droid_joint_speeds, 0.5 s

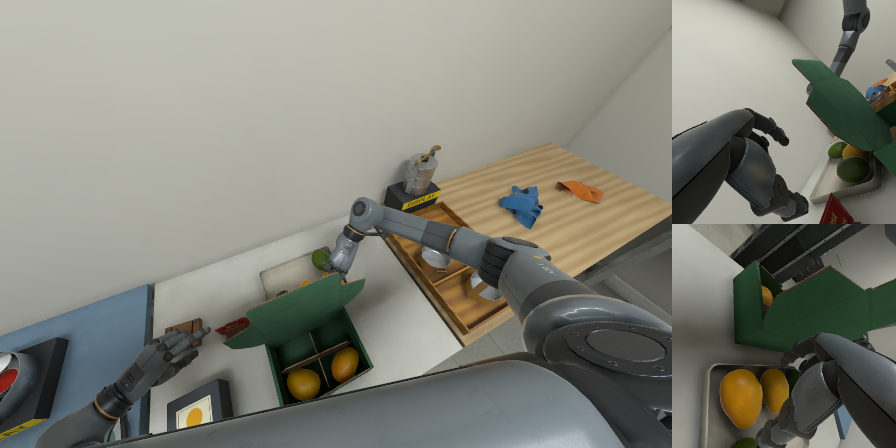R joints 39 41 -60 69 -73 76 40, 460 -67 120, 14 36 -92, -88 46 4, 58, tips 17 -5 124, 28 97 125, 6 44 75, -13 40 67. L joints 0 95 -82 118 52 65 -16, 301 297 172, 57 -49 -66, -44 50 -75, 45, tips 17 -4 124, 27 -88 125, 6 -44 75, -13 -40 66. Torso joints 821. Base. Camera 126 -12 770, 62 -11 -78, -17 -98 0

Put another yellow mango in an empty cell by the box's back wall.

[0.00, -0.02, 0.00, -0.03, 0.00, 0.00, -0.02, 0.39, 0.000, 0.000, 0.000, 0.000, 0.000, 0.000, 0.000, 0.000, 0.000, 0.000, 0.000, 0.000, 0.00, 0.00, 0.01, 0.00, 0.02, 0.00, 0.00, 0.53, 0.000, 0.000, 0.000, 0.000, 0.000, 0.000, 0.000, 0.000, 0.000, 0.000, 0.000, 0.000, 0.000, 0.000, 0.000, 0.000]
